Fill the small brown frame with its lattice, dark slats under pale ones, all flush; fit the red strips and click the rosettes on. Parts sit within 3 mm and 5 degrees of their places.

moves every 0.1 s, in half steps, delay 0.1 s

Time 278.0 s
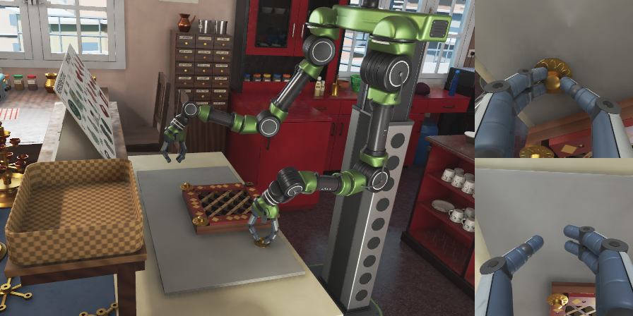C522 R441674670500600500590500543027t500478645i512521647m488521647e543629681 L534690548500600500402500522015t500517646i512485646m488485647e629640582

Lt500475488i500516493m500516493
L501494503t500475487i500518492m500518492
L501472515500504500500i500518492m500519492
L499442535500510500500i500519492m500520491
L495416566500522500500
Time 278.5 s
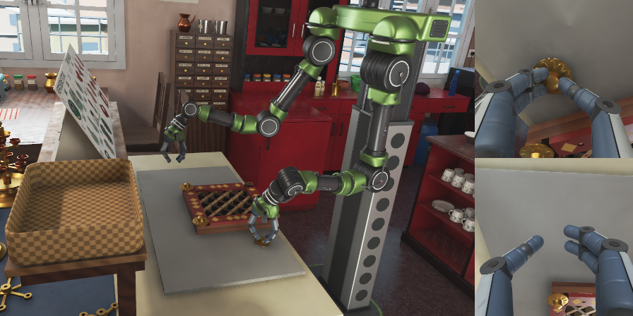C522 R441674670500600500590499543027t500478645i512521647m488521647e543629681 L533688549500600500403500522011t500513644i512485646m488485646e629640582

L492406596500530500500
L490426627500540500500
L490452648500546500500
L490476661500552500500
L489488665502552501500
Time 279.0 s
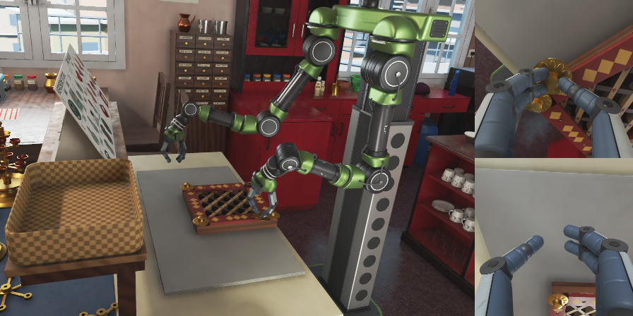C522 R441674670500600500590499543027t500478645i512521647m488521647e543629681 L531673572500600499411500546011t500513644i512485646m488485646e629640579

L488494666503552499500
L488498666503550499500
L488500666503548499500
L491500665502546501500
L490502661502542501500
